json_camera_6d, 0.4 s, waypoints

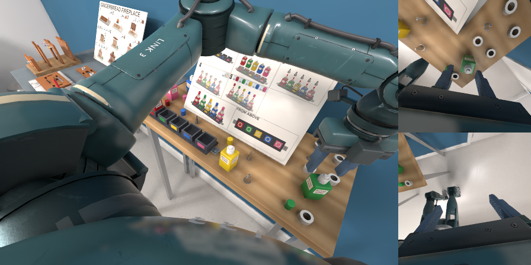R 415 209 63, 0 70 72, 75 48 -47, 110. L 279 78 378, -1 70 71, 99 12 -11, 51. Base. Camera 433, 0 -70 -72
{"right": {"position": [0.415, 0.209, 0.063], "rotation": [0.665, -0.537, 0.519, 0.747, 0.475, -0.465], "gripper": 0.110}, "left": {"position": [0.279, 0.078, 0.378], "rotation": [0.163, -0.699, 0.697, 0.987, 0.123, -0.107], "gripper": 0.051}, "base": [0.000, 0.000, 0.000]}

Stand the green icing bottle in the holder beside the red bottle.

{"right": {"position": [0.415, 0.209, 0.063], "rotation": [0.665, -0.537, 0.518, 0.746, 0.476, -0.465], "gripper": 0.110}, "left": {"position": [0.289, 0.085, 0.376], "rotation": [0.158, -0.699, 0.697, 0.987, 0.119, -0.105], "gripper": 0.051}, "base": [0.000, 0.000, 0.000]}
